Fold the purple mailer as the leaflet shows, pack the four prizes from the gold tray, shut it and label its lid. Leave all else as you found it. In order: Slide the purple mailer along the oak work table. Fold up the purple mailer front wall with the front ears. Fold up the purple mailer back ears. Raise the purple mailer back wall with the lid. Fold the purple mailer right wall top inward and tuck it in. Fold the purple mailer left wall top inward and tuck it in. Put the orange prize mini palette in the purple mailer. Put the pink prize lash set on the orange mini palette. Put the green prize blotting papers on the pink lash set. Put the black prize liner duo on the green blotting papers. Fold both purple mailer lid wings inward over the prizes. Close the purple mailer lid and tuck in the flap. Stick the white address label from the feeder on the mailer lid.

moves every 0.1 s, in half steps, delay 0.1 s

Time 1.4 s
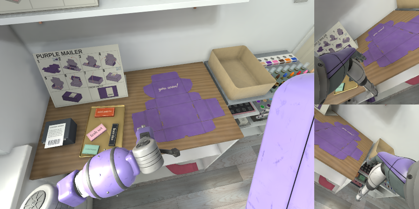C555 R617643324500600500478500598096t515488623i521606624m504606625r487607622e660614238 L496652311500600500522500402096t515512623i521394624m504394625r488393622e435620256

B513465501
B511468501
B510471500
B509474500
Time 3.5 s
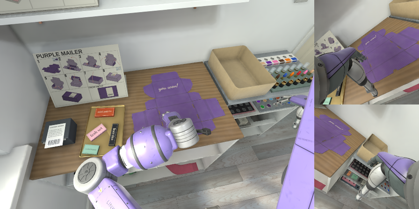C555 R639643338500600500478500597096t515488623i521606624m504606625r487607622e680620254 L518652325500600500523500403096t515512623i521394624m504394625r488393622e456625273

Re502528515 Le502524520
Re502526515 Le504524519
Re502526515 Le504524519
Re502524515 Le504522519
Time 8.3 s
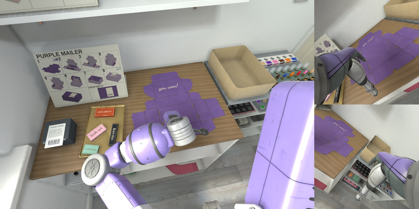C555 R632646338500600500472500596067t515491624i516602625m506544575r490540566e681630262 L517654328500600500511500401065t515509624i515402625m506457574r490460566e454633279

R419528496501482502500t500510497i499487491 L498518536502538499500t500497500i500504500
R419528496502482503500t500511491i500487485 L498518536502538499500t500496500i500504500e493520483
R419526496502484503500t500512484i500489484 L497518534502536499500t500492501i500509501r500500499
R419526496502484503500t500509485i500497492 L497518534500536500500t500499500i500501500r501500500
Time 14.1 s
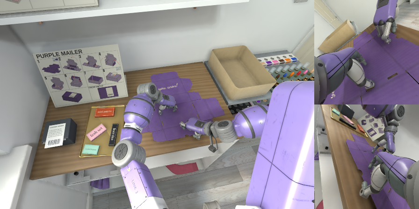C555 R541683336490598518421482558030t516515608i516577607m506544575r490540566e634611323 L515682366500600501403500477039t515491625i514416625m506456572r490459564e475639293

R497478511519500505500
R496480509513500502500t500501499
R497478511507500500500t502498501
R495476515500500500500t503497501
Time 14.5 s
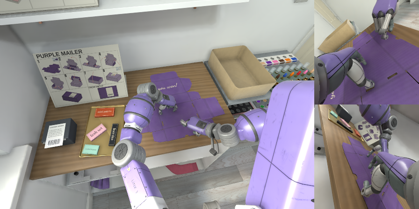C555 R540679338487595530421472555027t514519606i516577607m506544575r490540566e635611322 L515682366500600501403500477040t515491625i514415625m506456573r490459565e475639293

R495478519497500499500
R496486514 Lt500507500
hold
hold
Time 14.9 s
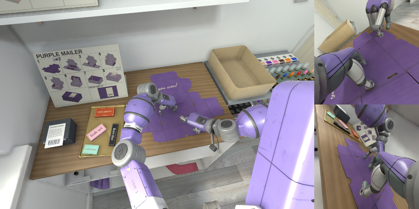C555 R539675341488595529421473555029t516516607i516577607m506544575r490540566e635607322 L515682366500600501403500477040t515491625i514415625m506456573r490459565e475639293

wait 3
R498504504
hold
hold
R499502503
hold
R500502500497500499500
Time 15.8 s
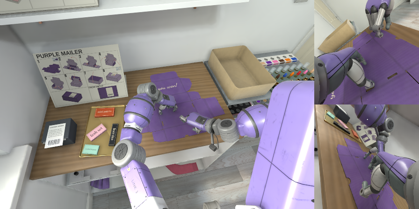C555 R539675341488595529421473555030t516516607i516577607m506544575r490540566e634607322 L515682366500600501403500477040t515491625i514415625m506456573r490459565e475639293

R504498491486498496500
R508494482473498493500
R509502479468498493500
R507516480471498494500
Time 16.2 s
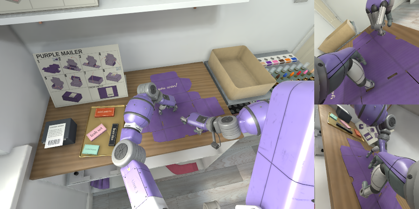C555 R541675337491599513420485558030t516516607i516577607m506544575r490540566e634601321 L515682366500600501403500477040t515491625i514415625m506456573r490459565e475639293

R505532488481498495500
R501540497
R498530501
hold
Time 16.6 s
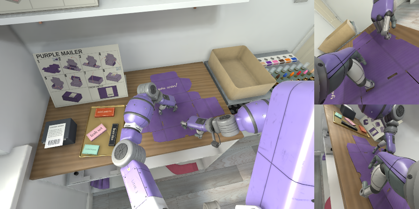C555 R542681335493600505419492558030t516516607i516577607m506544575r490540566e633603322 L515682366500600501403500477040t515491625i514415625m506456573r490459565e475639293

hold
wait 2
R499510503e501512502
R499518503e501520502
R499520503
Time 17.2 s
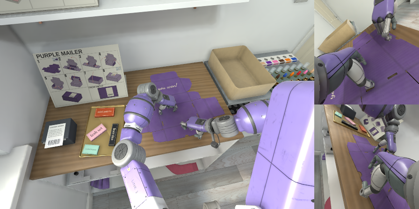C555 R542683334493600505419492558030t516516607i516577607m506544575r490540566e633606322 L515682366500600501403500477040t515491625i514415625m506456573r490459565e475639293

R499518503
R498518501
R499514503
R499508505
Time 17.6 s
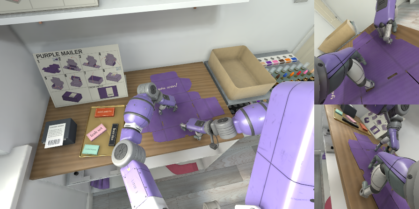C555 R542686335493600505419492558030t516516607i516577607m506544575r490540566e633608323 L515682366500600501403500477040t515491625i514415625m506456573r490459565e475639293

R499504505
R498504508
R497504511
R496504516
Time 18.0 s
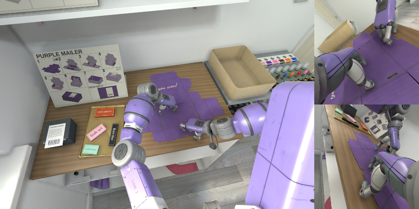C555 R541687335493600505419492558030t516516607i516577607m506544575r490540566e632608323 L515682366500600501403500477040t515491625i514415625m506456573r490459565e475639293

R496504516
R498504513t499500500
R499504510
hold
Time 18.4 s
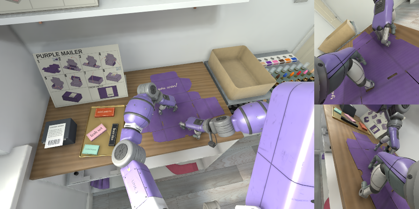C555 R541686337493600505419492558031t518514607i516577607m506544575r490540566e632607323 L515682366500600501403500477040t515491625i514415625m506456573r490459565e475639293

Rt497502499
R498504508t496503499
hold
R498502508
R498498508503500501500t496503499
R498496508t496504499
R500492507511500503500t496504498
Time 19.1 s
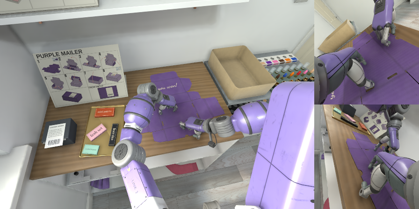C555 R541686337493600505419491558031t517515608i516577607m506544575r490540566e632607323 L515682366500600501403500477040t515491625i514415625m506456573r490459565e475639293

R498488508519500505500t496504498
R498486508522500506500
R498484508522498506500t496504498
R496482509522498506500
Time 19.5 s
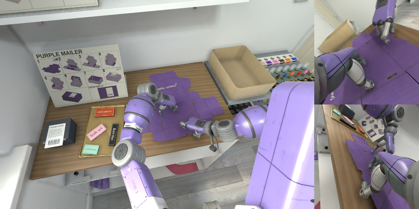C555 R541684337490598518420481557030t516515608i516577607m506544575r490540566e634610322 L515682367500600501403500477041t514491625i514414625m506456573r490459565e475639293

R495480512519500505500t496504497
R496486509
R499498503503500501500t501499500
R499500503t503497501
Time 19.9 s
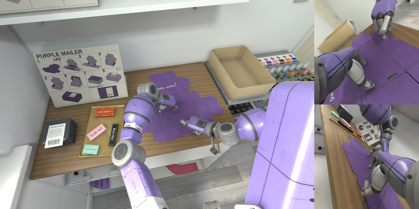C555 R541680339487595528420473554026t513520605i516577607m506544575r490540566e636612322 L515682367500600501403500477042t514492625i514413625m506456573r490459565e475639293

hold
R498502501497500499500t502498501
R502504496486498496500
R505504493474496492500
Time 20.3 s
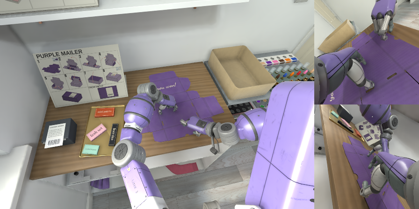C555 R541681338488596524420476555029t516516607i516577607m506544575r490540566e636611322 L515682367500600501403500477042t514492625i514413625m506456573r490459565e475639293

R506506490470496492500
R504510491473498493500
R502520496481498495500
R499528503
